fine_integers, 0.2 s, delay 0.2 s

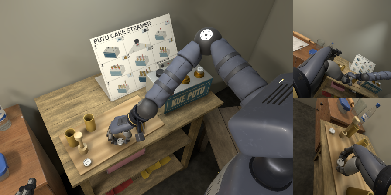R 506 -36 27, 0 0 -100, 83 56 0, 27, tips 15 25 125, 24 68 125, 7 67 126, -10 40 66, -22 39 59. L 349 292 401, 22 -92 -32, -97 -18 -15, 96, tips 15 12 123, 21 -106 124, 4 -106 125, -13 -107 122, -28 -104 102. Camera 133 315 859, 38 -54 -75, -80 -59 2
50610,-3617,2708,-14776,-27699,27,2674,1504,2534,12459,2356,6755,12506,662,6660,12561,-980,4041,6603,-2172,3942,5914,34945,29211,40067,15643,-14522,12772,9600,1501,1198,12309,2112,-10565,12424,398,-10619,12530,-1257,-10690,12154,-2815,-10438,10222

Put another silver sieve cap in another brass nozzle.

50564,-3655,3287,-14882,-27765,-179,2421,1537,2927,12354,2362,6518,12565,625,6488,12488,-981,4045,6617,-2154,3942,5917,34951,29185,40068,15656,-14515,12778,9600,1501,1195,12310,2112,-10563,12425,398,-10616,12531,-1257,-10692,12153,-2815,-10436,10223
